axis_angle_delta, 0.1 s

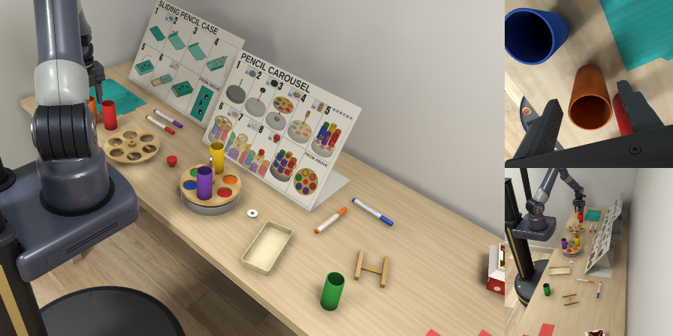R 316 382 73, 0 -1 -100, 99 -15 0, 61. Base. Camera -305 -831 907, 59 50 -63, 69 -72 7

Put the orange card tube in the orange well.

position: 0.0 0.0 0.0; gripper: 3.6
